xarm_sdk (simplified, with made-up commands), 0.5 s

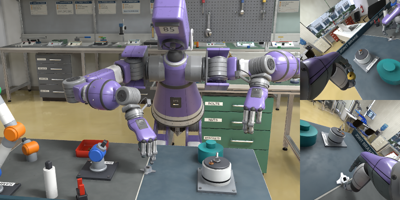R 548 -64 53, 0 -1 -100, 78 63 -1, 23, tips 15 20 124, 15 73 126, 7 43 75, -10 41 66. L 485 276 149, 0 0 -100, -96 27 0, 21, tips 15 -29 124, 23 -65 125, 6 -64 125, -10 -43 56. Base. Camera 1545 90 558, -95 -14 -29, -14 99 -1
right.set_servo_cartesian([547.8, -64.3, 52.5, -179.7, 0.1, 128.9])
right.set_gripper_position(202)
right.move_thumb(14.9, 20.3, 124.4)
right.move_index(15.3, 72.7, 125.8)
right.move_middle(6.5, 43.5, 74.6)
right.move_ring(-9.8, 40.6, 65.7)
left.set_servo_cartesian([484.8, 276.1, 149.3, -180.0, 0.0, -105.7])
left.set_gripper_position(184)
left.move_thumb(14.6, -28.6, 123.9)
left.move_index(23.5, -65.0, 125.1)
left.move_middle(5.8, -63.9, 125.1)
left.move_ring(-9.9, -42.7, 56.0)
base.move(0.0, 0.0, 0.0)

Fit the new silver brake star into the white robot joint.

right.set_servo_cartesian([549.0, -64.7, 45.4, -179.7, 0.2, 128.9])
right.set_gripper_position(199)
right.move_thumb(15.0, 20.1, 124.5)
right.move_middle(6.5, 43.5, 74.7)
right.move_ring(-9.8, 40.5, 65.4)
left.set_servo_cartesian([485.0, 276.2, 149.8, -180.0, 0.0, -105.7])
left.set_gripper_position(54)
left.move_thumb(15.4, -41.4, 120.5)
left.move_index(22.4, -58.5, 123.3)
left.move_middle(6.6, -57.0, 122.1)
left.move_ring(-9.9, -41.9, 56.5)
base.move(0.0, -0.1, 0.0)
